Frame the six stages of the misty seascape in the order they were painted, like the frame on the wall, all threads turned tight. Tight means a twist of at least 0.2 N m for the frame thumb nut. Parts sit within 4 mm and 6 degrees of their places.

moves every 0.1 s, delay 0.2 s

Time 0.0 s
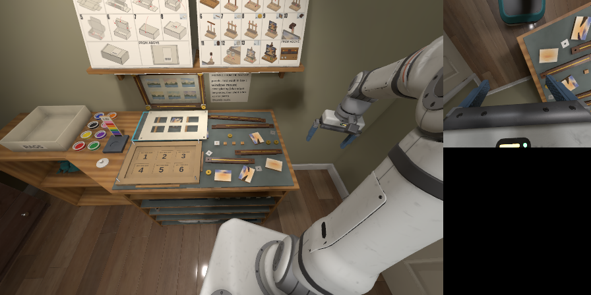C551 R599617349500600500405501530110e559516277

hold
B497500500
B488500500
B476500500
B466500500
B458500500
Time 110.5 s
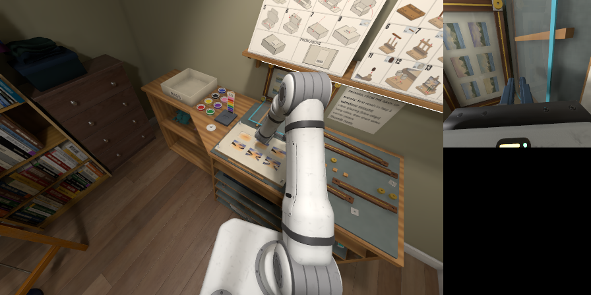C551 R582656425554532578482595474005e549555335

hold
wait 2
R500497499501500500500
R499495499502500499500
R499494498503500498500
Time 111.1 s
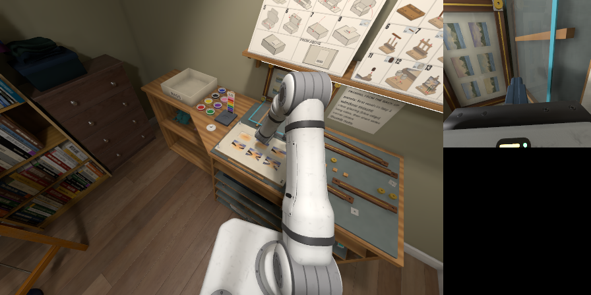C551 R582655425554532578482595474000e549555335

R499494498503500498500
hold
hold
hold
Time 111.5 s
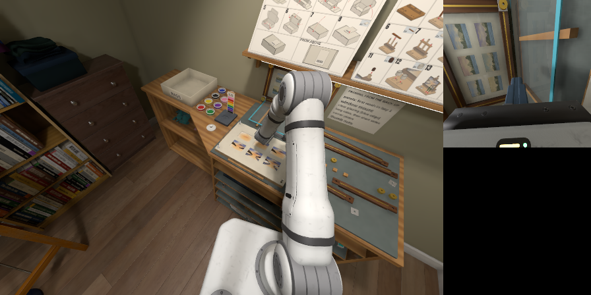C551 R582653424555527579484596478000e548555335

R498503498495500503524
R497505495489500507500
R495507492485500511500
R494509491482501513500
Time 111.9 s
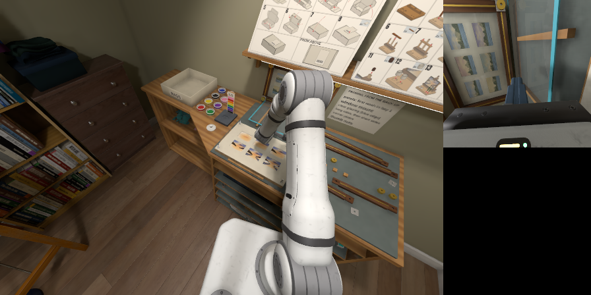C551 R581654424554533577481594473000e548554334

R494509491481501513500
R493509491482500513500
R495511493488499509500
R497511497494499504500
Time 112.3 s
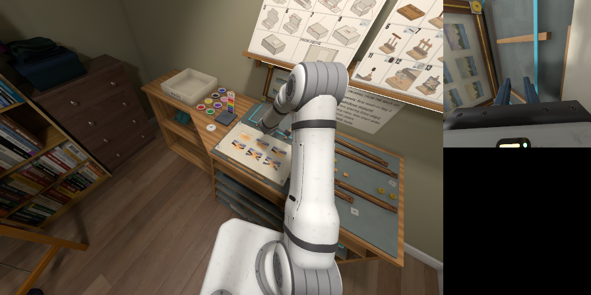C551 R579658420546562564464579450024e549547329

R499509499
hold
hold
hold
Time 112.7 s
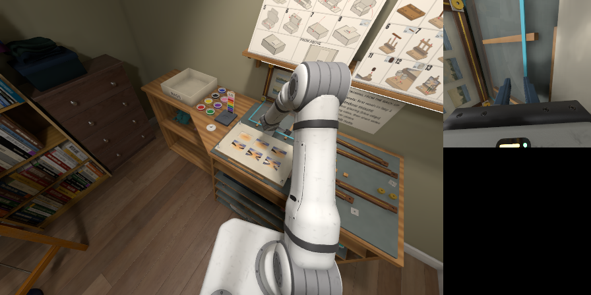C551 R578662419542570558460572443024e551547328

R500505500
R500510500
R500511500
R501509500
R501507500
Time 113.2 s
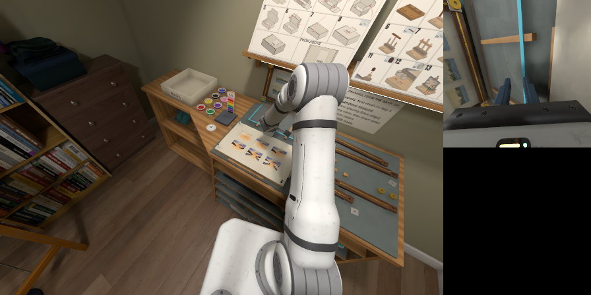C551 R578664419542569559460572443024e551548330

R501506501
R501503502
R502501503
R503500504
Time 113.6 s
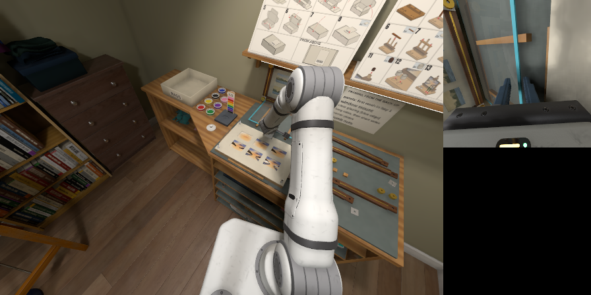C551 R578668419542569559460572443024e551551332

R503499504501500500500
R502494502505500497500
R501489501509500494500
R500487501512500491500
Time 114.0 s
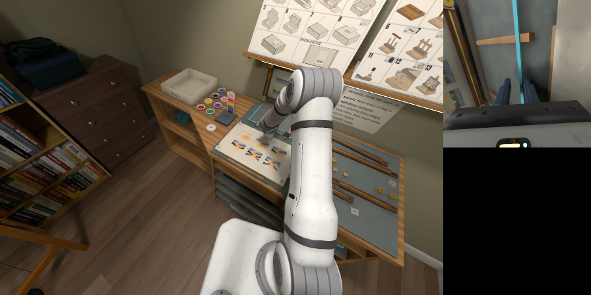C551 R579668420542569559460572444024e551552332

R501486501514500490500
R501484502515500490500
R502482503514500490500
R503485504512500492500
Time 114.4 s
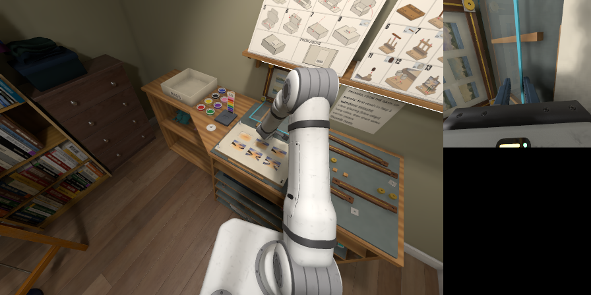C551 R580663421549553569470585457024e549552333

R504489506509500494500
R505495507505500496500
R506499507502500499476
R504499505
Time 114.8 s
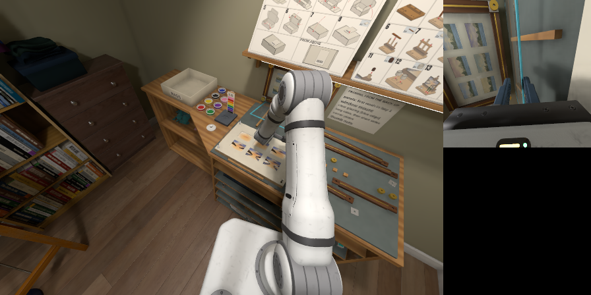C551 R581656423554533577480594473024e548554334

R502497503
hold
hold
hold
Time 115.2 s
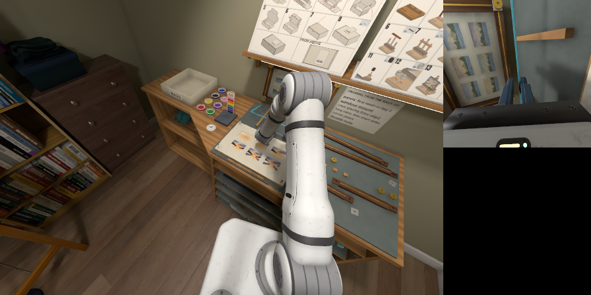C551 R582655425554531578481595475008e549555335

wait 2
R500500499500501500500
R499498499501501499500
R499495498502501499500
R499492498503500498500
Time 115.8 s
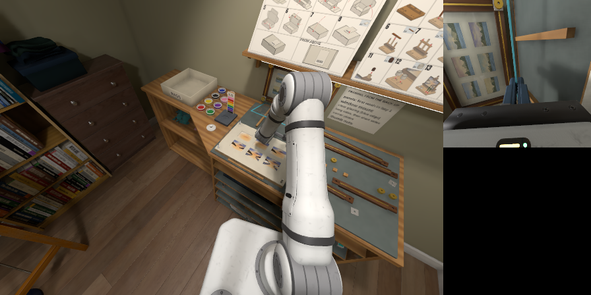C551 R582655425554531578482595475003e549555335

R499492498
R499495499502500498500
R500496500502500498500
R500497500502500498500
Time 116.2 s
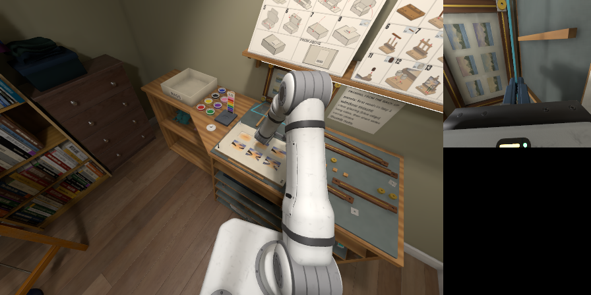C551 R582653424555529578483596477003e548555334

hold
R499499499
R495497494502500498500
R489495487503500498500
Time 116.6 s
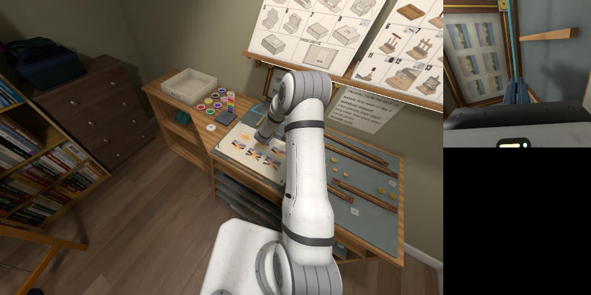C551 R582653424555528579484596478003e548555335

R481493478503500498500
R475491471504500497500
R471491467505500496500
R468492465506500496500
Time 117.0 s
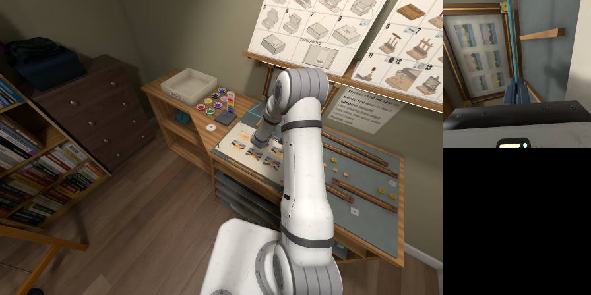C551 R575651417556524579485597480003e545553333

R464492461507500495500
R460493457508499494500
R458494456508499494500
R459495455508500494500
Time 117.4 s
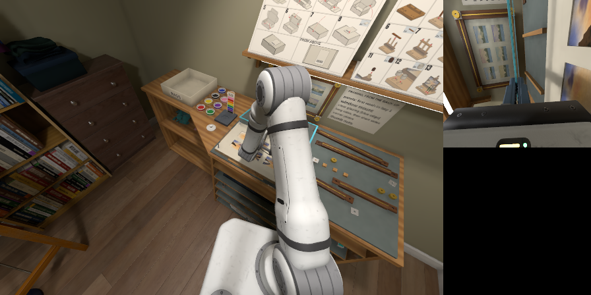C551 R560648401557514581491599489003e533550330

R460496454507500495500
R462498455506499495500
R469504461505499496500
R476510469504500497500
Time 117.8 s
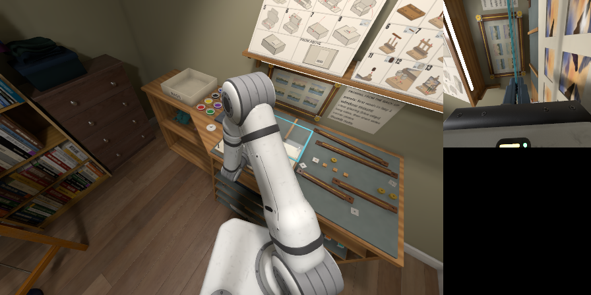C551 R542647381558503582497600499003e515552326

R482516476
R486520481502499498500
R490519486
R493515490501500498500
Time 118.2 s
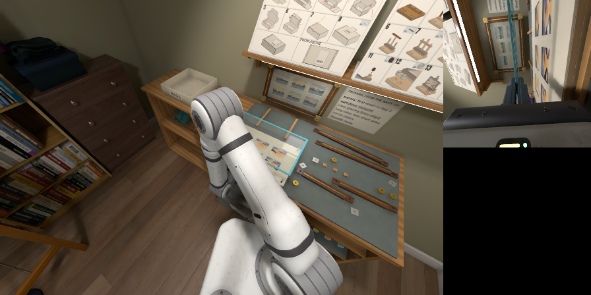C551 R532652368557498582500600503003e498559323

R496507494
hold
hold
R501499500
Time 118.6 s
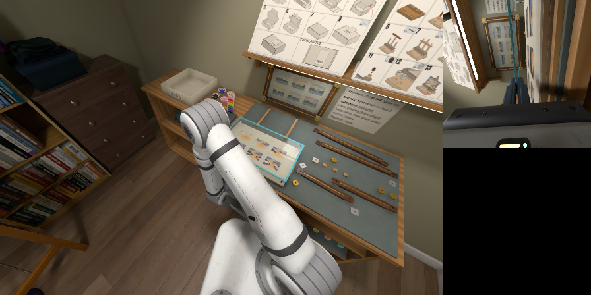C551 R529658365557497582501600503003e491567323

hold
R499501499
R499503499501500500500
R499502499
hold
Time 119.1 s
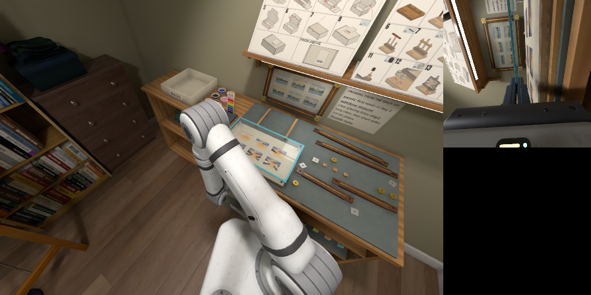C551 R529658364557497582501600503003e490567323

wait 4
R500498500
hold
hold
hold
R500499499501499499500
hold
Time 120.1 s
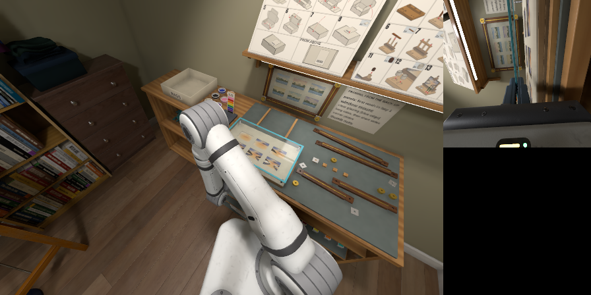C551 R529659364557498582500600503003e490568323

hold
hold
R500501500500500499500
R500503500
R500503501499500500500
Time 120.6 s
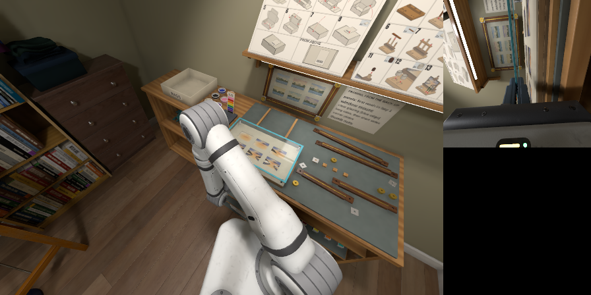C551 R529659364556498583500600503003e490568323

R500502500497501502500
R500501499497501502500
R500500500497500501500
R500500500498499501500
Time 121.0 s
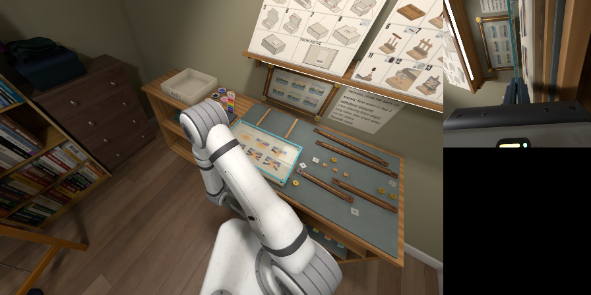C551 R529661364557502582498600498003e490567322

R500499500499500501500
R500499500
hold
hold
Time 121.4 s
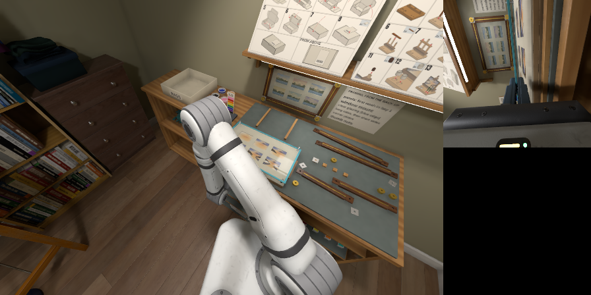C551 R529661364556508582495600494003e492564321

hold
R500499500499500500510
hold
hold
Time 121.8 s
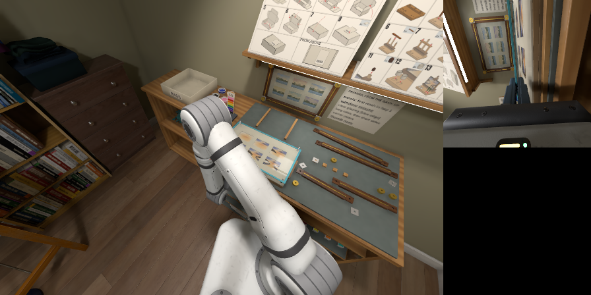C551 R529661364557508582495600494003e492564321

hold
R500500499499500501500
R500501499494500505500
R500502499489501508500
